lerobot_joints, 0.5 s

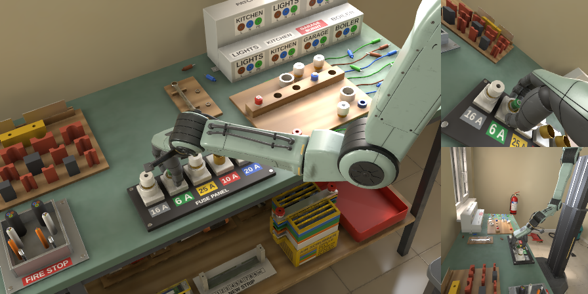R joints -42 7 82 -27 -63 49, 521 305 56, 0 0 -100, 100 -1 0, 37, tips 19 29 148, 31 86 150, 8 85 149, -14 52 68. Torso joints 832. Base. Camera -283 536 975, 64 -29 -71, -47 -88 -6
{"j1.pos": -42.1, "j2.pos": 7.1, "j3.pos": 82.2, "j4.pos": -27.2, "j5.pos": -63.1, "j6.pos": 49.3, "grip.pos": 32, "thumb_x.pos": 19.1, "thumb_y.pos": 29.4, "thumb_z.pos": 148.5, "index_x.pos": 30.5, "index_y.pos": 85.9, "index_z.pos": 149.6, "middle_x.pos": 7.9, "middle_y.pos": 84.9, "middle_z.pos": 149.4, "ring_x.pos": -14.1, "ring_y.pos": 51.5, "ring_z.pos": 67.9, "t1.pos": 832.1, "forward.pos": 0.0, "left.pos": 0.0, "turn_left.pos": 0.0}

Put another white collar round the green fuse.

{"j1.pos": -42.2, "j2.pos": 7.2, "j3.pos": 82.1, "j4.pos": -27.5, "j5.pos": -63.3, "j6.pos": 49.9, "grip.pos": 36, "thumb_x.pos": 19.2, "thumb_y.pos": 26.7, "thumb_z.pos": 148.7, "index_x.pos": 30.6, "index_y.pos": 88.8, "index_z.pos": 149.8, "middle_x.pos": 7.9, "middle_y.pos": 87.9, "middle_z.pos": 149.6, "ring_x.pos": -14.2, "ring_y.pos": 51.6, "ring_z.pos": 68.0, "t1.pos": 832.2, "forward.pos": 0.0, "left.pos": 0.0, "turn_left.pos": 0.0}
